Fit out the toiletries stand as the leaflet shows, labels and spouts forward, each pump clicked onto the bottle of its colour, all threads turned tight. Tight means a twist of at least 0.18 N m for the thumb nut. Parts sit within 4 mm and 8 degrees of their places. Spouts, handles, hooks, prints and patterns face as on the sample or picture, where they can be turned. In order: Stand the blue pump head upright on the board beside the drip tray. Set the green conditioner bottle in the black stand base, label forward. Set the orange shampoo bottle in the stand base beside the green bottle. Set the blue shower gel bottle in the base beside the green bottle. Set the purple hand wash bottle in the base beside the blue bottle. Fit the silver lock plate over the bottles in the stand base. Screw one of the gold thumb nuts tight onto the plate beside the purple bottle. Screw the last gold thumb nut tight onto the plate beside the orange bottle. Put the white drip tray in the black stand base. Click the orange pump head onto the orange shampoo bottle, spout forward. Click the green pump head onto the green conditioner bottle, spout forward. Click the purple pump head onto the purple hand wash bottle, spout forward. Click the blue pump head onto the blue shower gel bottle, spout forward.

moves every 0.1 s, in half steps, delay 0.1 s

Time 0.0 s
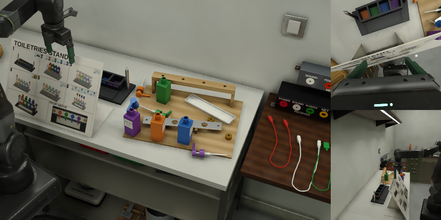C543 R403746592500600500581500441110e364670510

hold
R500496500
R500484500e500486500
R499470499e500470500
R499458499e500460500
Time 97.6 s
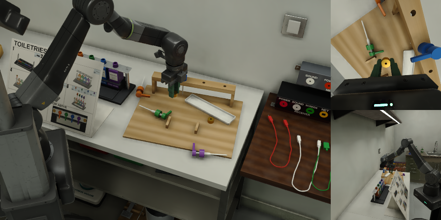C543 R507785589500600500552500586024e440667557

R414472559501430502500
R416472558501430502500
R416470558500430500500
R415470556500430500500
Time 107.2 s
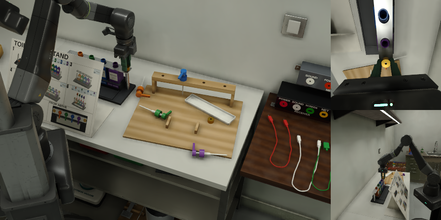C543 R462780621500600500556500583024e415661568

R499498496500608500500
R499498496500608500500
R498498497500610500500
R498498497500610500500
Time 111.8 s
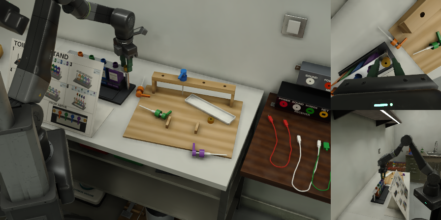C543 R462781621500600500576500435037e416661568

R498498497500384500500
R499498498500384500500
R499498498502382499500
R499498498502382499500
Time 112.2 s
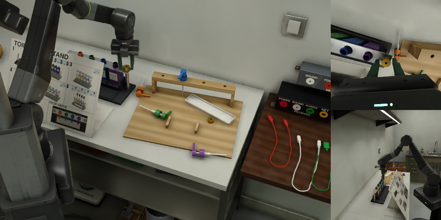C543 R462780621500600500599500517037e416661568

R498498497499382498500
R499498498499384498500
R499498498500384500500
R499498498500382500500
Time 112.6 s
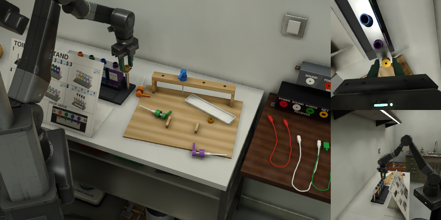C543 R462780621500600500550500587037e415661568

R499500498500382500500
R498500497502384499500
R498498497502384499500
R499496498500394500484
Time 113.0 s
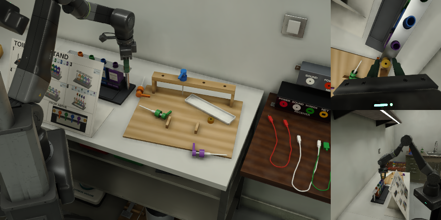C543 R462781621500600500465500594037e415661568

R499498498500414500500
R499500498500444500500
R498498497500476500500
hold
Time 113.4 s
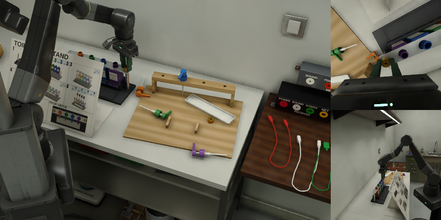C543 R462781621500600500429500570025e415661568

hold
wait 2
R499498498500526500500
R499498498500554500500
R499498498500580500500
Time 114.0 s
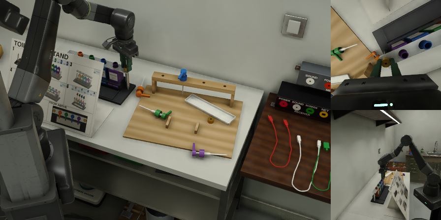C543 R462781621500600500438500579025e416661569

R499498498500598500500
R499498498500606500500
R498498497500608500500
R498498497500608500500
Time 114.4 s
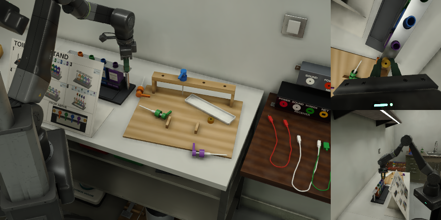C543 R462781621500600500506500600025e415661569

R498498497500610500500
R498498497500610500500
R498498497500608500500
R498498497500608500500
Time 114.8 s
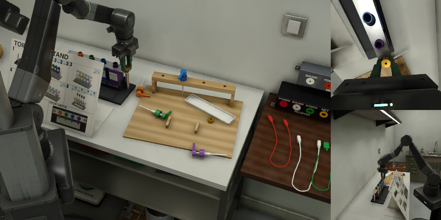C543 R462781621500600500577500564025e415661569

R498498497500610500500
R498498497500610500500
R498498497500608500500
R498498497500608500500
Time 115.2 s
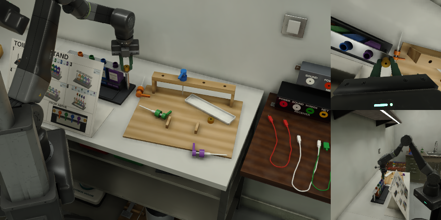C543 R462781621500600500599500487025e416661569

R498498497500610500500
R498498497500610500500
R498498497500608500500
R498498497500608500500
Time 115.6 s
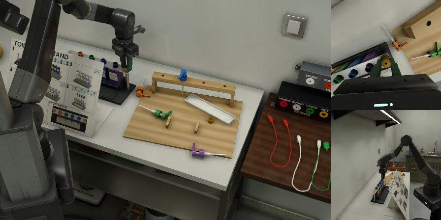C543 R462781621500600500559500419025e416661569

R498498497500610500500
R498498497500610500500
R498498497500608500500
R496498498500608500500
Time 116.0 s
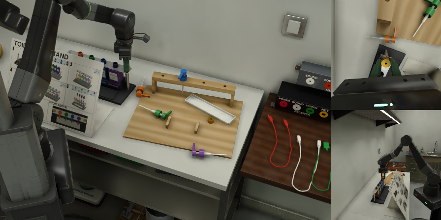C543 R462781621500600500481500402025e416661569

R496498498500610500500
R496498498500610500500
R496498498500608500500
R498498497500608500500
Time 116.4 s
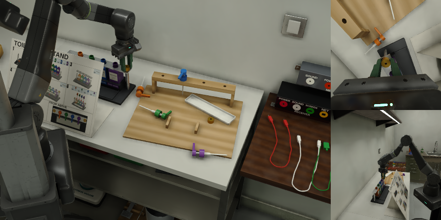C543 R462781621500600500415500447025e416661569

R498498497500606500500
R498498497500590500500
R499498498500566500500
R499498498500536500500
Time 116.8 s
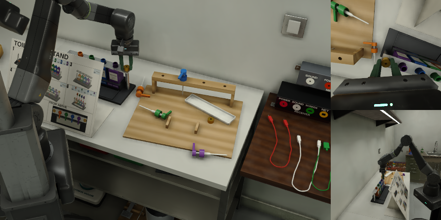C543 R462781621500600500401500515025e416661569

hold
hold
R499498498500500500512
hold
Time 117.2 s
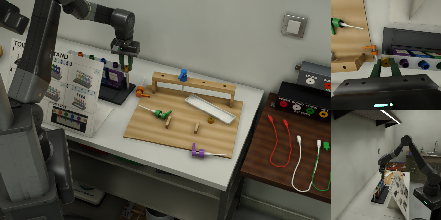C543 R462781621500600500403500525025e416661569

hold
hold
R498498497500496500500
R498498497500474500500
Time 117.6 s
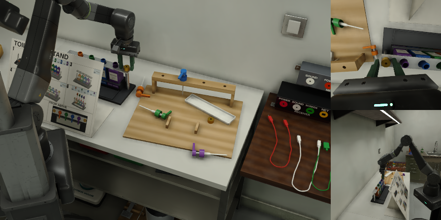C543 R462781621500600500403500524037e416661569

R499498498500446500500
R499498498500416500500
R499498498500394500500
R498498497502384499500
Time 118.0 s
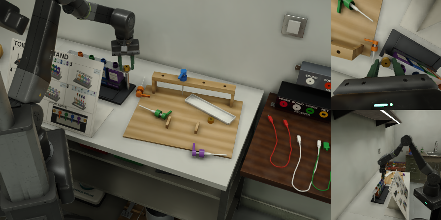C543 R462781621500600500406500467037e416661569

R498498497502382499500
R498498497500382500500
R499498498500382500500
R499498498500384500500
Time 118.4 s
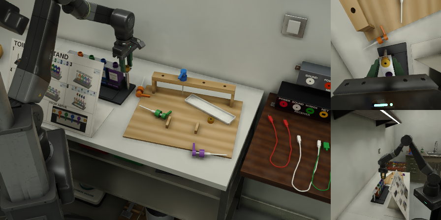C543 R462781621500600500466500406037e416661568

R499498498500384500500
R499498498500382500500
R499498498500382500500
R499498498500384500500
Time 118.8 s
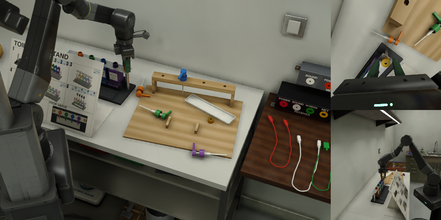C543 R462781621500600500551501414037e416661568

R498498497500384500500
R498498497501382497500
R499498498502382499500
R497498499500382500500
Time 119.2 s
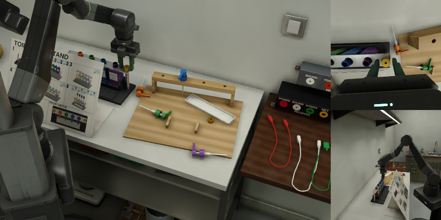C543 R462781621500600501599500484037e416661568

R499500498500384500500
R499500498499384498500
R499498498499382498500
R498498497500382500500
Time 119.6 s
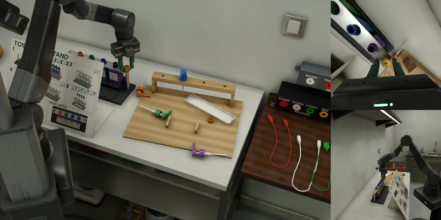C543 R462781621500600500575500566037e416661569

R498498497500384500500
R499498498502384499500
R499498498502382499500
R499498498500382500500
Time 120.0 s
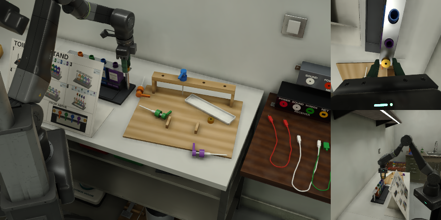C543 R462781621500600500497500600037e415661569

R499498498500386500484
R499498498500404500500
R498498497500430500500
R498498497500462500500
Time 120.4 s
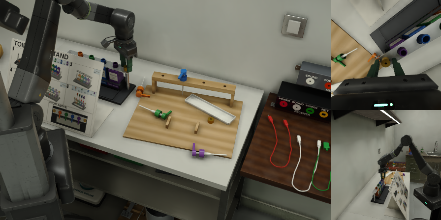C543 R462781621500600500433500574037e416661569

R499498498500486500500
R499498498
hold
R499498498500502500495
hold
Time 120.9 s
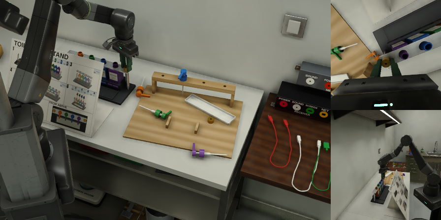C543 R462781621500600500428500570025e416661569

hold
R499498498500524500500
R499498498500552500500
R499498498500580500500
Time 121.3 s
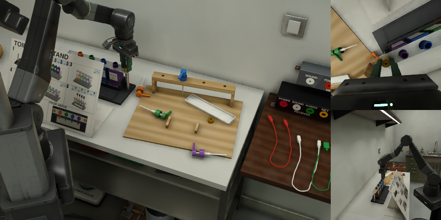C543 R462781621500600500438500579025e416661569

R499498498500598500500
R499498498500606500500
R499498498500608500500
R499498498500610500500
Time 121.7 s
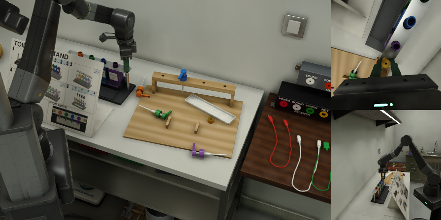C543 R462781621500600500506500600025e416661569

R499498496500610500500
R499498496500608500500
R499498496500608500500
R499498496500610500500
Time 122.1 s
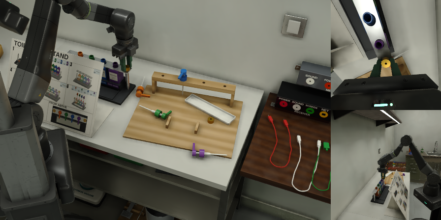C543 R462781621500600500577500564025e416661569

R498498497500610500500
R498498497500608500500
R498498497500608500500
R498498497500610500500
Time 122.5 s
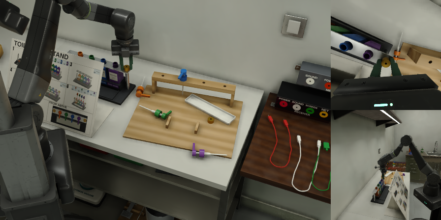C543 R462781621500600500599500488025e416661569

R498498497500610500500
R497498495500608500500
R497498495500608500500
R497498495500610500500
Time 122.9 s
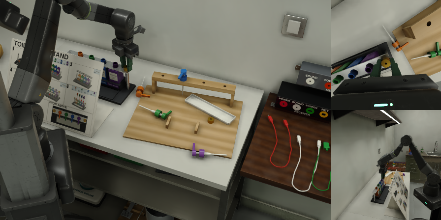C543 R462781621500600500559500419025e416661569

R498498497500610500500
R498498497500608500500
R496498498500608500500
R496498498500610500500
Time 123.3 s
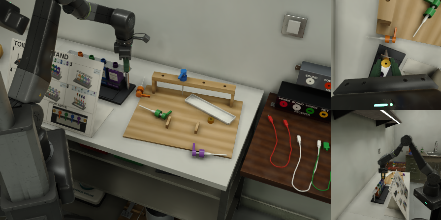C543 R462781621500600500481500402025e416661569

R496498498500610500500
R496498498500608500500
R496498498500608500500
R496498498500608500500
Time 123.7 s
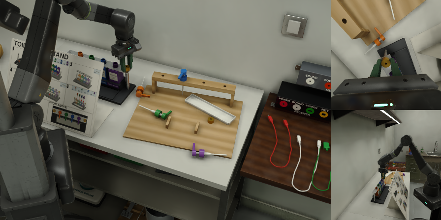C543 R462781621500600500416500446025e416661569

R496498498500606500500
R497498499500590500500
R497498499500566500500
R499498498500536500500
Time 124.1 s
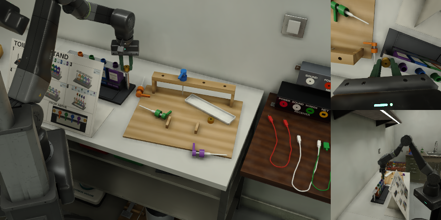C543 R462781621500600500401500515025e416661569

hold
hold
R499498498500500500512
hold
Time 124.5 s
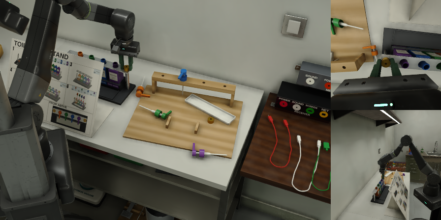C543 R462781621500600500403500525025e416661569

hold
hold
R498498497502496499500
R498498497502472499500
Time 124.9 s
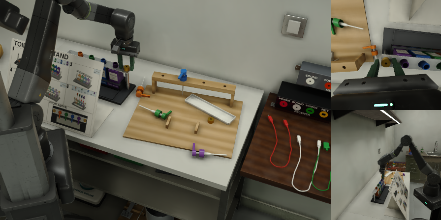C543 R462781621500600500403500524037e416661569

R497498499500444500500
R499498498500416500500
R499498498500396500500
R498498497500386500500
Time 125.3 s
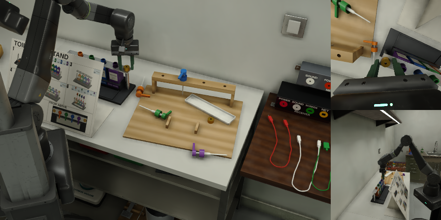C543 R462781621500600500403500476037e416661569

R499498498500382500500
R499498498500382500500
R499498498500384500500
R498500497500384500500
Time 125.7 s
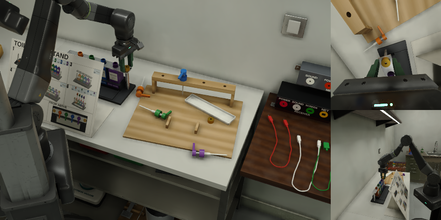C543 R462781621500600500456500410037e416661569

R498500497500382500500
R499498498500382500500
R499498498500382500500
R499498498500384500500
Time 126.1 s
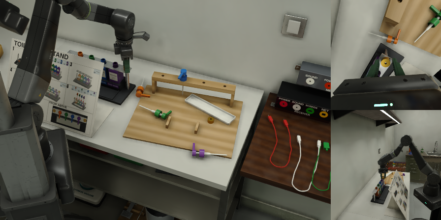C543 R462781621500600500541500409037e416661569

R498498497502384499500
R499498498502382499500
R499498498500382500500
R499498498499384498500
